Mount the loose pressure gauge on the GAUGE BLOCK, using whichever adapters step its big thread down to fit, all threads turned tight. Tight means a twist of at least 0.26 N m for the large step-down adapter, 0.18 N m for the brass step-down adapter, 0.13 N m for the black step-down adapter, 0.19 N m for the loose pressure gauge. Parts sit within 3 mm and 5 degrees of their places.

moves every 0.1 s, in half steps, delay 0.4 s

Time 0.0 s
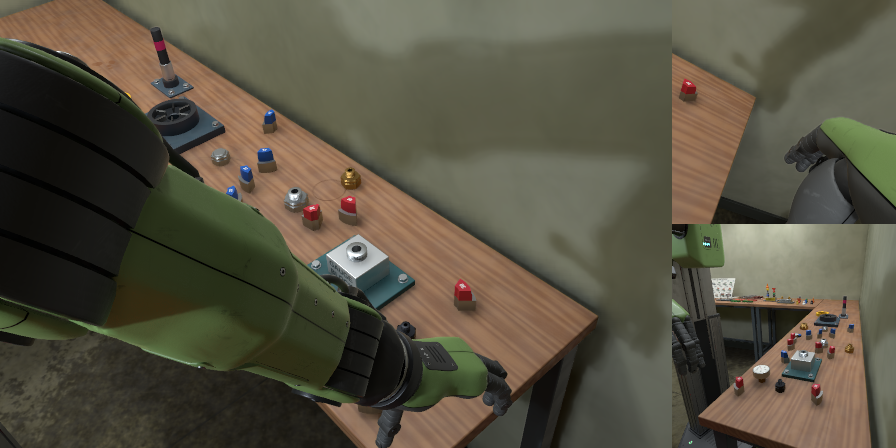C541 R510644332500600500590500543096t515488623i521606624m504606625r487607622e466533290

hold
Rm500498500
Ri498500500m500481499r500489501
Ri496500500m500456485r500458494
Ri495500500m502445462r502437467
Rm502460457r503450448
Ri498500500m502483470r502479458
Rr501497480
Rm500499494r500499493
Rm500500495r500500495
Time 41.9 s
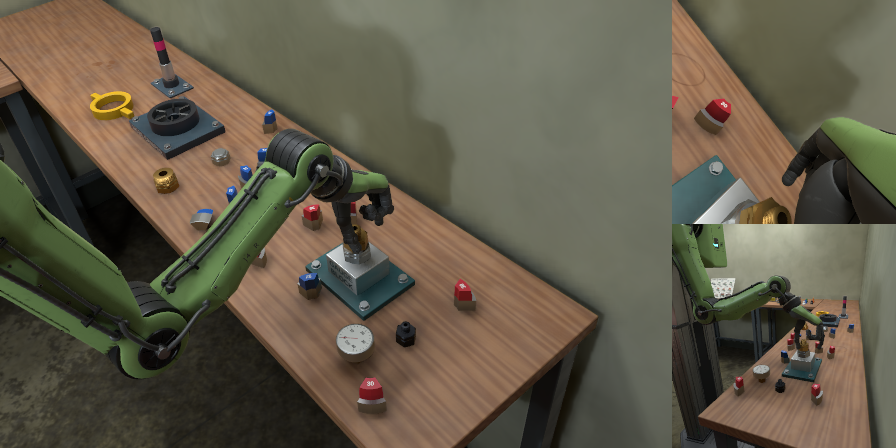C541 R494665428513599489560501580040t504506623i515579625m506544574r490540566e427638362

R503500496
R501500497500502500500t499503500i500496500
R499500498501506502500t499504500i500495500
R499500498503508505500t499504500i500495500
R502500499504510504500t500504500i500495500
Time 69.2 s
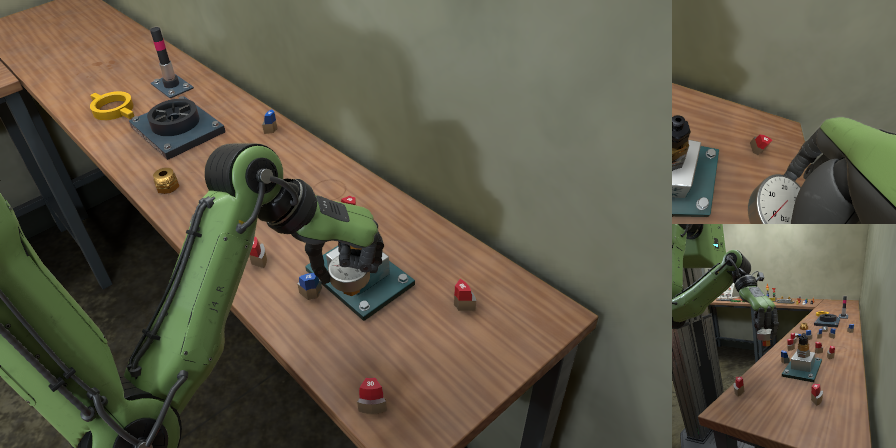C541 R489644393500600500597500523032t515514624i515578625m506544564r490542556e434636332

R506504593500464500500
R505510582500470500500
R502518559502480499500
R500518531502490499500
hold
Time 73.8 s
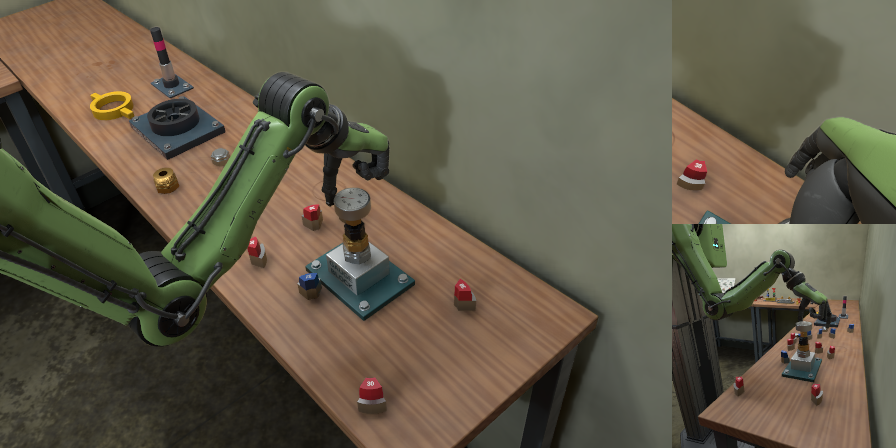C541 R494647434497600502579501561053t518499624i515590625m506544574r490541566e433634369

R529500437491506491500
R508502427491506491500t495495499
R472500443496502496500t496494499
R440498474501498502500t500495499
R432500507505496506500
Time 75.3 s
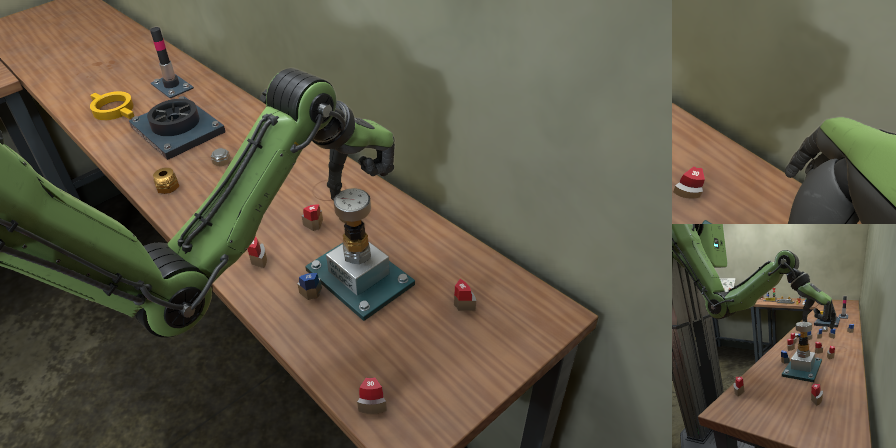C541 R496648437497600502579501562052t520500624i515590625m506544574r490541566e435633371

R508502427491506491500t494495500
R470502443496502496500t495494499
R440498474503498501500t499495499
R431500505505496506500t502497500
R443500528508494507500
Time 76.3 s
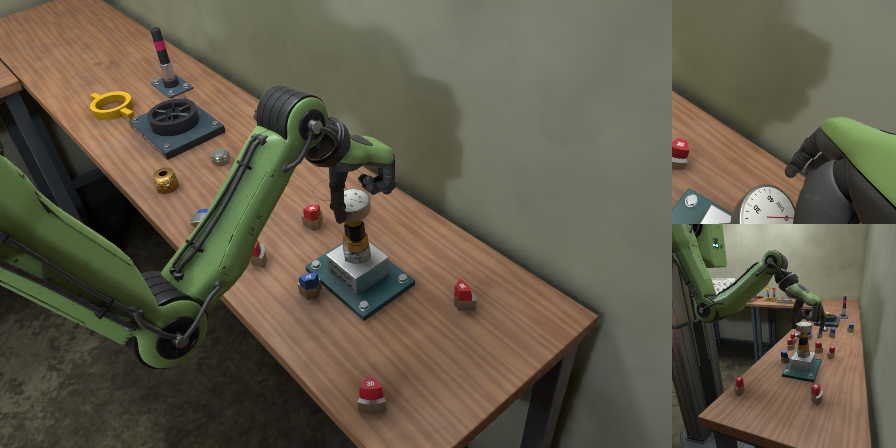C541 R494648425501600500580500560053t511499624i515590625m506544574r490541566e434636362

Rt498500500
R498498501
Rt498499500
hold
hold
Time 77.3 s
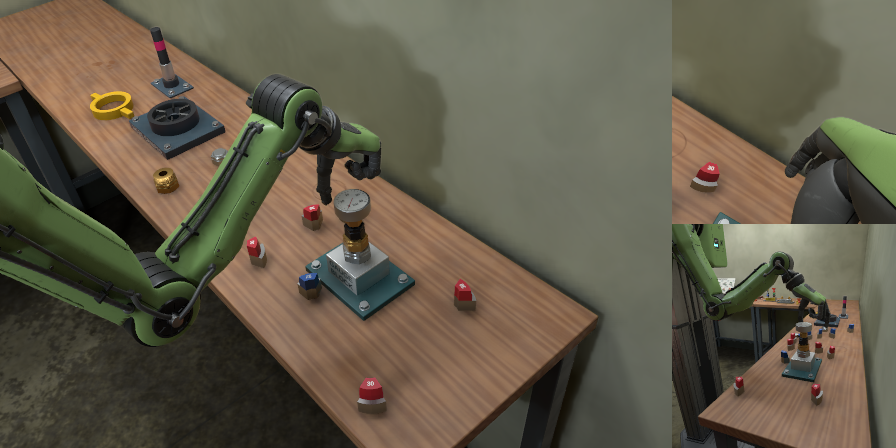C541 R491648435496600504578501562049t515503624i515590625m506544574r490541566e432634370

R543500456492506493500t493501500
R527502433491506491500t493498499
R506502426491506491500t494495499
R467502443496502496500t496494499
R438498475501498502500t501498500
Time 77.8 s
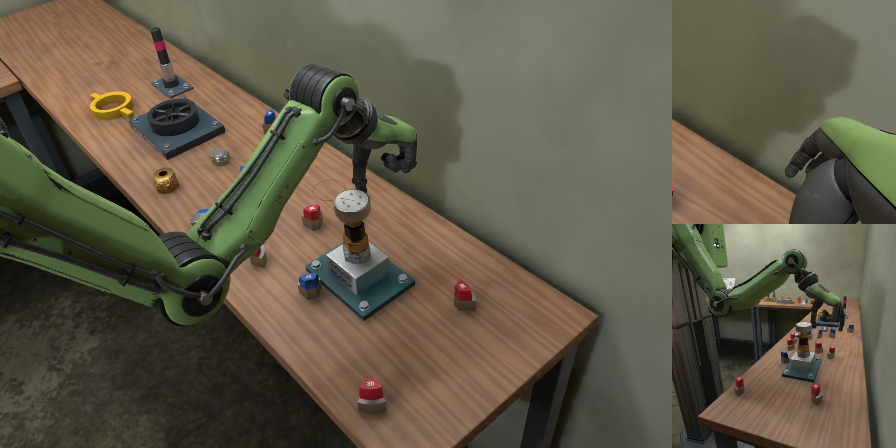C541 R505647436500600500581500559046t519506625i515590625m506544574r490541566e440630372

R431500505505494506500
R443502528508494507500t503500500
R463502547509494509500t506501501
R484500559508494507500t507504501
R512500561504496504500t506506501
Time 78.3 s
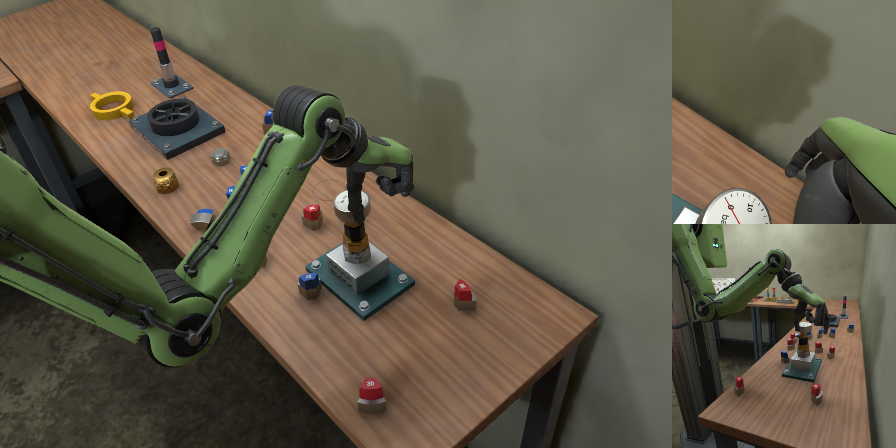C541 R500648422503600497582499558050t511503624i515590625m506544574r490541566e438634361

R533502553504498503500t503508501
R550502533500502500500t500509501
R557500512498502496500t497508501
R549500509t496505500
R534500515499500498500t495502500
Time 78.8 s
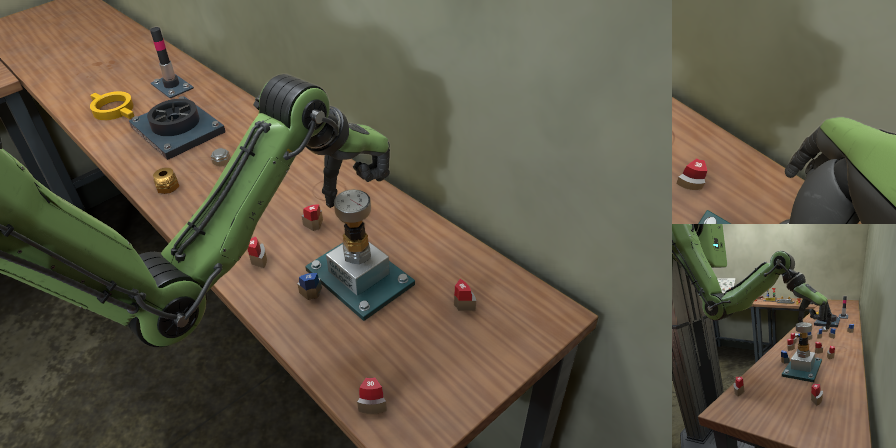C541 R494648434497600502579501562054t519498624i515590625m506544574r490541566e433634369

R516498514t497498500
Rt499496500
hold
hold
R462500505503492501500t500501499i500498500
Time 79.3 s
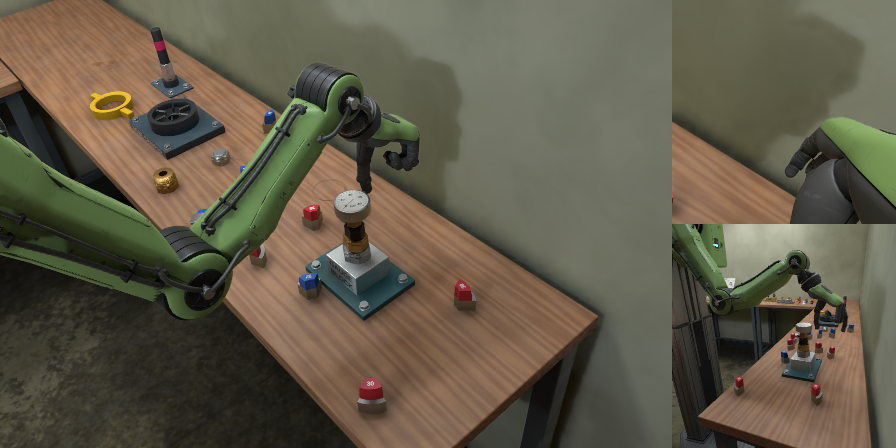C541 R505648439498600501580501560045t516507625i515590625m506544574r490541566e441629374

R428500507503486501500t500503500i500494501
R419502480500486500500t500501500i500498500
R432500449496492497500
R440500429494494496500
R450498426493494495500
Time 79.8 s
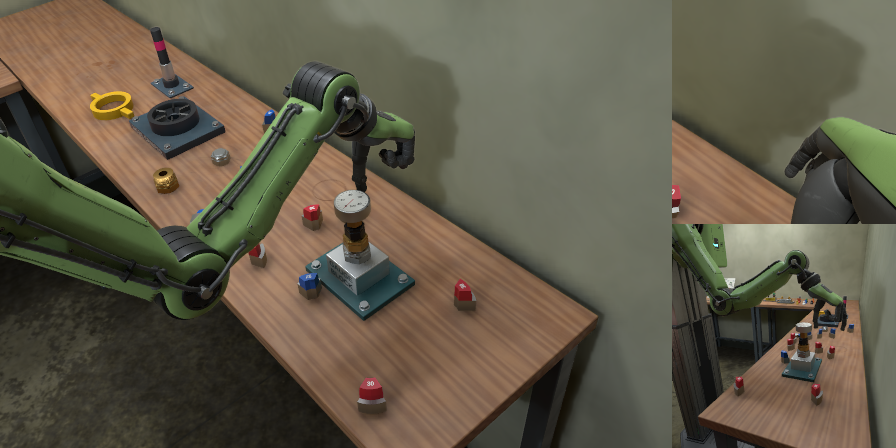C541 R498648440498600502577500564046t515505624i515588625m506544574r490541566e436631374

R487500424488496490500
R530500430482498486500
R559502471483496488500
R562502516489490492500i499493501
R519498557499484498500
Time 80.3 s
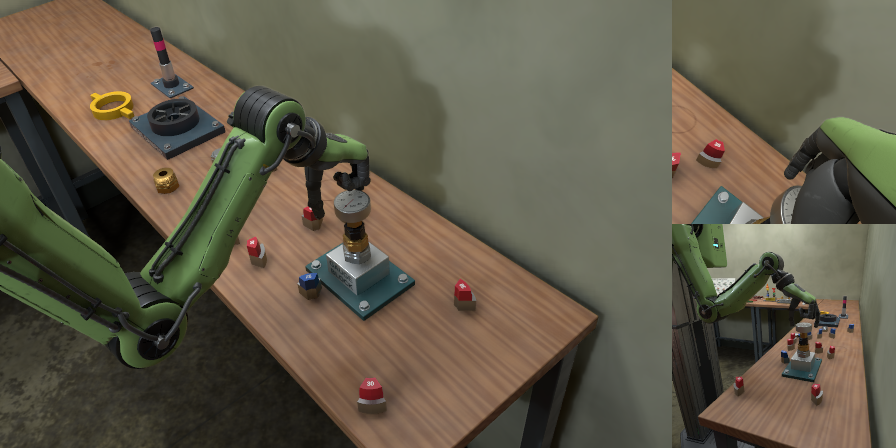C541 R485648425502600498573499569046t515505625i515588625m506544574r490541566e427637364

R468498571504478503500
R437498535504480503500
R439498485501488497500t503509501
R482502442494498492500t502505500
R532502429490506489500t500501500i500501500
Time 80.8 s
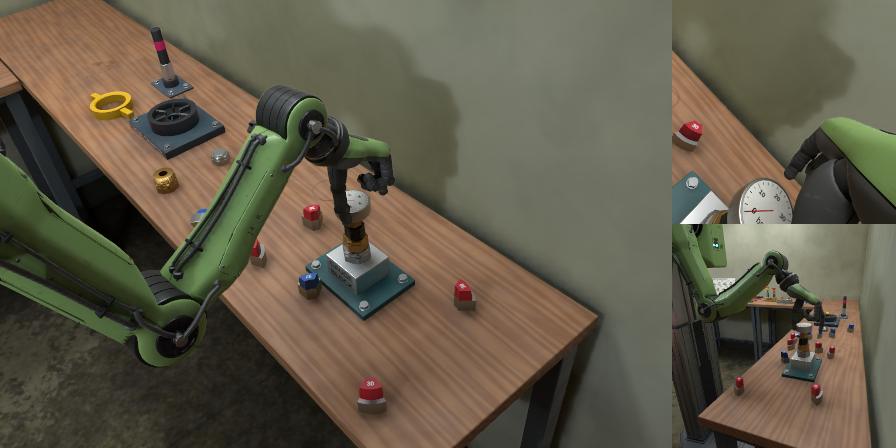C541 R492648427509599491564501576053t512498624i515588626m506544574r490541566e431636366

R560500468491508491500
R561502515495504498500i498493500
R519500557504496504500
R474500569509492509500i500499500
R463498525507496505500t502501500
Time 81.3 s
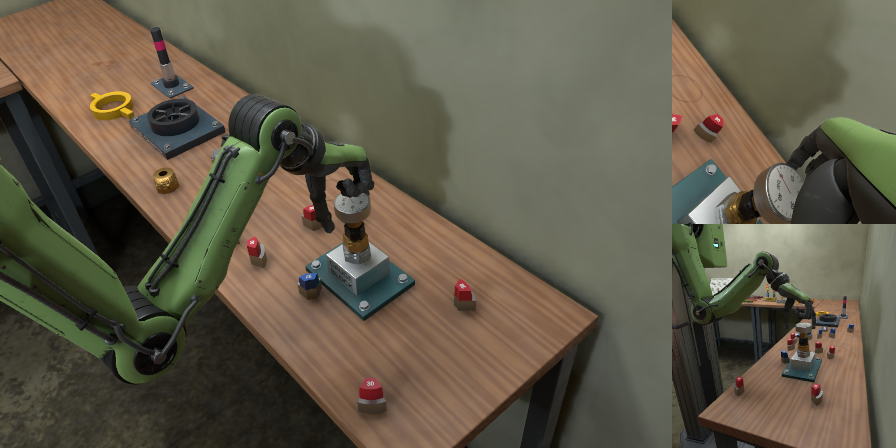C541 R490648419516598488562500578048t515506624i516594625m506544574r490541566e427638359

R479494479502502499500t509508501
R494498470498504496500t509510501
R501502484497502499500t503503500
R504500494t501500500
Rt500498500
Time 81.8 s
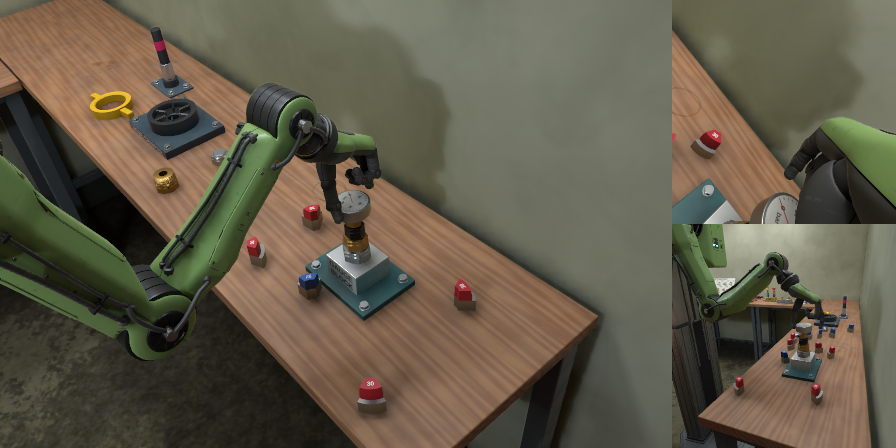C541 R490648426513599491561500580047t513504624i515588625m506544574r490541566e429637364

Rt499505500i500496500
R498500501t500506500i500495500
Ri500495500
Rt500504500i500495500
Rt500504500i500495500
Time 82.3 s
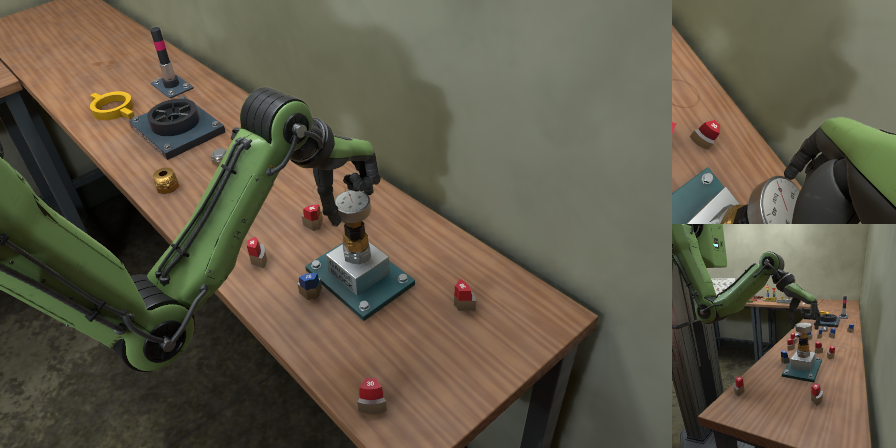C541 R490648424513599489561500579044t515506624i515588625m506544574r490541566e429637363

Rt500499500i500495500
Ri500495500
R500500500t501505500i501495500
Rt501517498i502484497m500500498r500500498
Rt502528495i503474494m500500497r500500497
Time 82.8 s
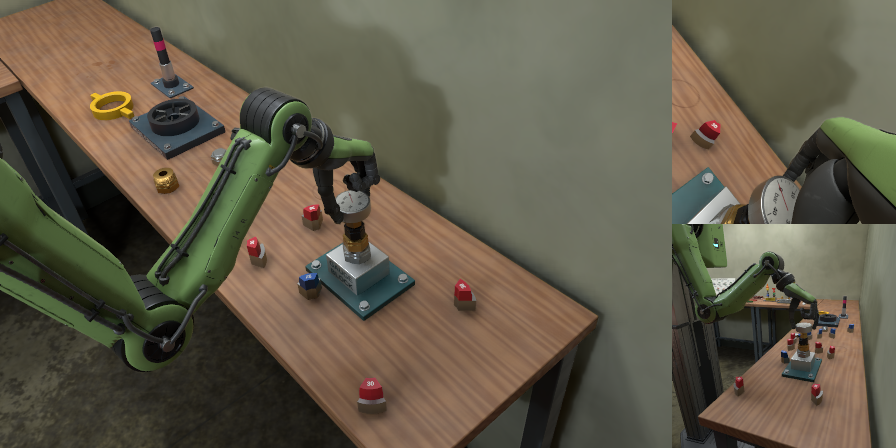C541 R490648424514599489561500579034t515512624i515579625m506544574r490541566e429637362

Rt502529494i503472493m500500497
R500500500500502500500t502530493i504470492m500500497r500500497
Rm500500497r500500497
R500500500501502502500m500500497
R498500501501502502500m500500497r500501497
R498500501501502502500
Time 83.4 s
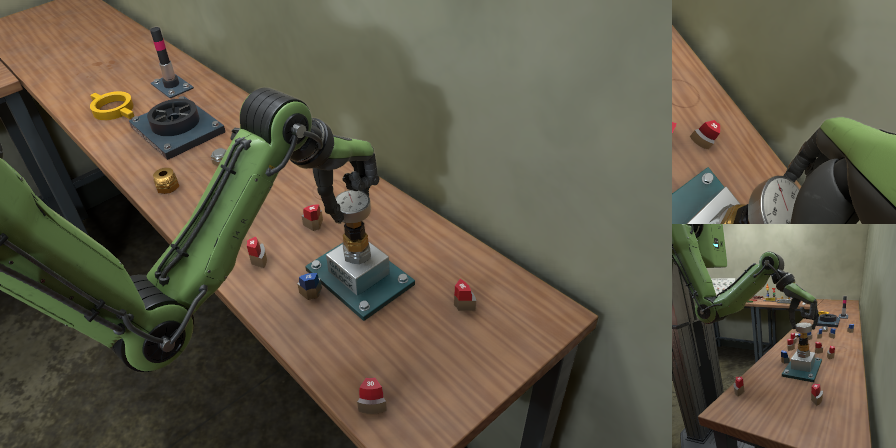C541 R490648424513599489561500579031t515515624i515577625m506544571r490541563e429637362

R498500501503504501500i502470492m500500497r500501497
R500500500504510504500
R502500499509518509500
R504500498511524513500i503471492m500501498r500501499
R503500496512528512500t506529494i503470492
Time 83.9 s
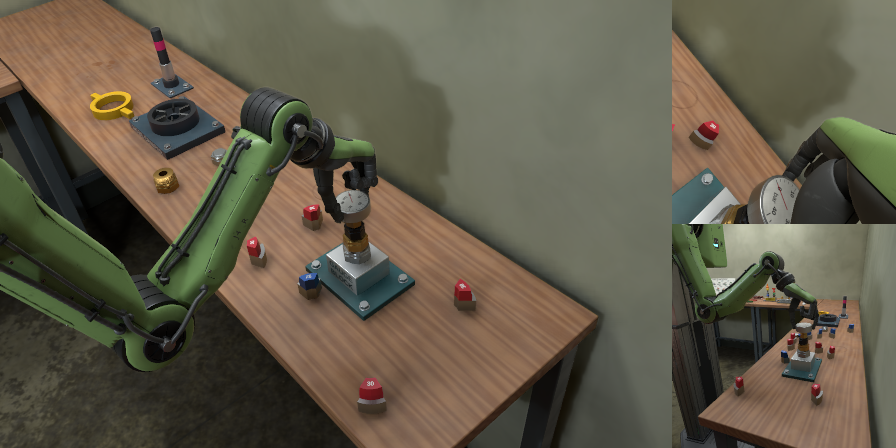C541 R490648424512599490563500578031t515515624i516577625m506544566r490542558e429637362

R504500496514530511500
R504500494514530511500t511529494i502471493
R504500494512526510500t514530493i502472492
R503500492511522508500t518530493
hold
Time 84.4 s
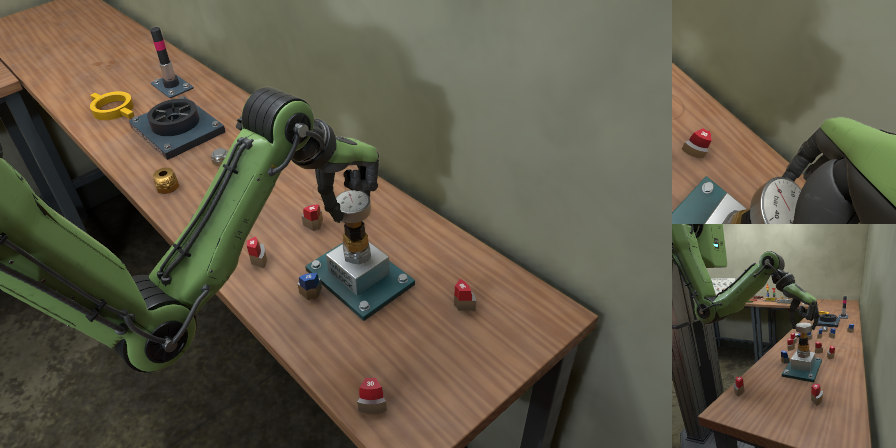C541 R490648424504600496574500567031t509515624i516577625m506545563r490543556e430637362

R504500494t522530493
hold
Rt524530493
R504498494t516523497i500478495
R504494494t507508500i499493499
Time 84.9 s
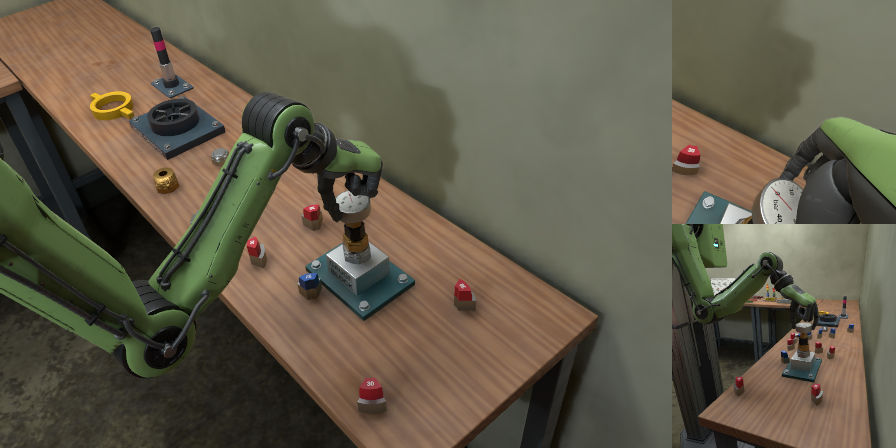C541 R490648424497600506585500552030t504516623i518576625m506545563r490543556e430637360

R504486494t500499500i500501500
R504454494497500499500t501498500i500502500
R500422496496496497500t500497500i500503500
R481418503494486496500t500495500i500503500m500500501
R461436508495478498500t505488500i499512500m500499505r500498504
R448458512496472497500t508487501i498513500m500500506r500499505
R444478514496472497500t508491501i497510500m500500506r500499505
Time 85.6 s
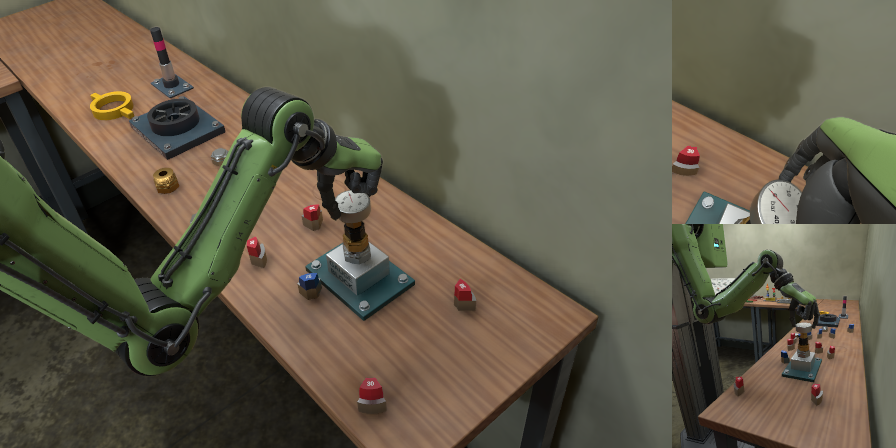C541 R490642424497600505585500553032t504514623i518578626m506545563r490543556e433635363

R450490511497476499500t506496501m500500506r500499505
R462494510497480499500m500499505r500499505
R480498505t502500500
hold
hold
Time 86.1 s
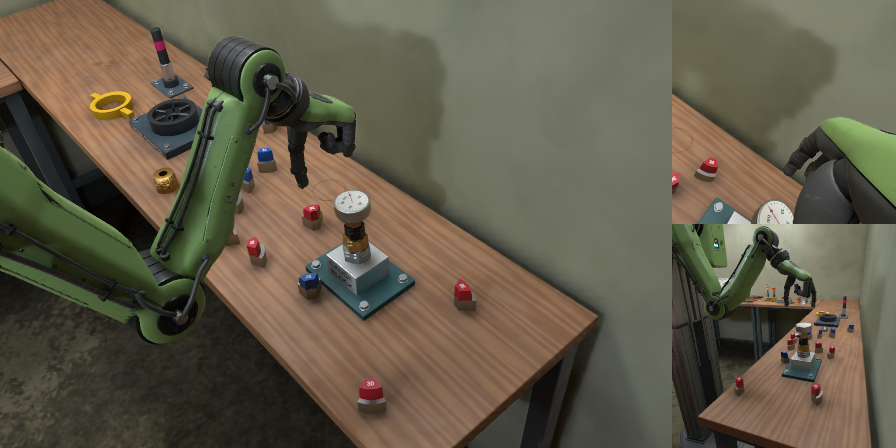C541 R479630426500600501572500569054t512500624i516593626m506544570r490541562e429635371

hold
hold
hold
R499500503
hold
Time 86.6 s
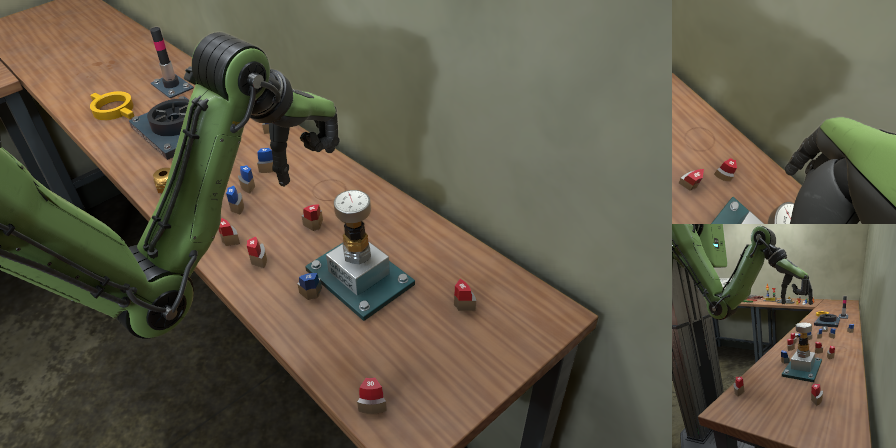C541 R476629426500600500567500574054t515500624i515594626m506543574r490541566e428635373

R498500501500500500500
hold
hold
hold
hold
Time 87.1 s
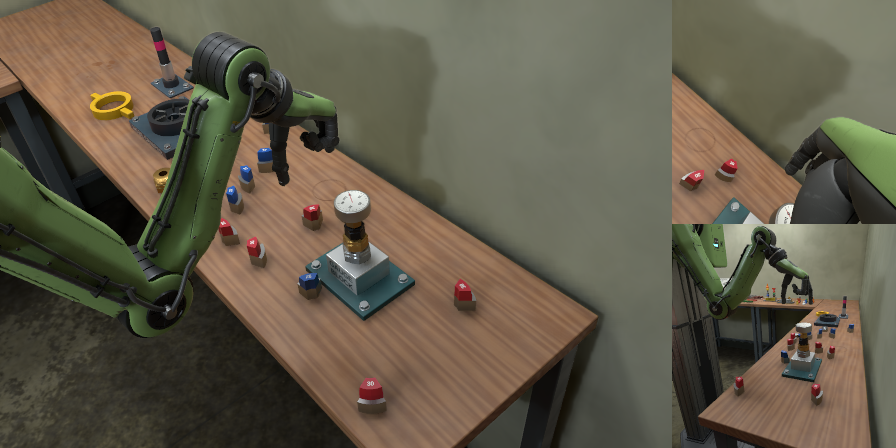C541 R476629427500600500567500574054t515500624i515594626m506543574r490541566e428635373

done
